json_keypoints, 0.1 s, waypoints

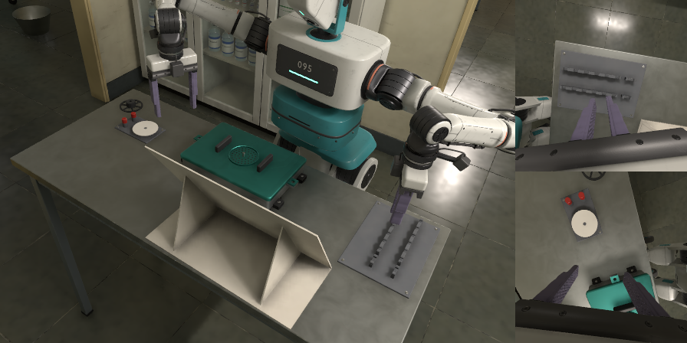R 415 -254 991, 1 0 -100, -93 36 0, 98. L 339 420 962, 0 0 -100, 91 40 0, 23. Base. Camera 1131 594 1714, -60 -45 -66, -63 77 5
{"right": {"points": [414.7, -254.0, 1110.6, 470.3, -274.7, 990.8, 360.4, -232.5, 990.4]}, "left": {"points": [339.1, 420.7, 1081.9, 358.8, 429.1, 961.9, 319.7, 411.8, 961.9]}, "base": [0.0, 0.0, 0.000]}

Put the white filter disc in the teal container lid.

{"right": {"points": [436.6, -343.7, 1111.1, 495.5, -343.8, 991.1, 377.8, -343.7, 991.1]}, "left": {"points": [340.0, 420.9, 1081.8, 359.4, 429.2, 961.7, 319.5, 411.6, 961.9]}, "base": [0.0, -0.1, 0.000]}
